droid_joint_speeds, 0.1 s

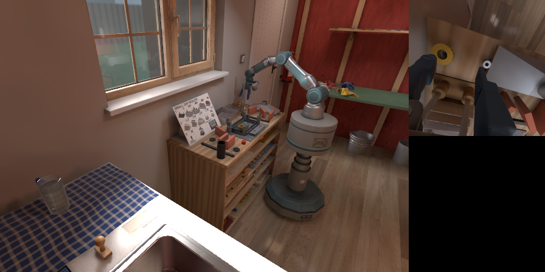R joints -36 50 75 0 55 -103, 572 394 94, 0 0 -100, -65 -76 0, 75. Torso joints 170. Base. Camera -1527 1005 822, 87 -7 -48, -8 -100 1

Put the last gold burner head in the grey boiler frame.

[-0.04, 0.48, -0.86, -0.01, 0.40, 0.07, 0.20, 0.000, 0.000, 0.000, 0.00]
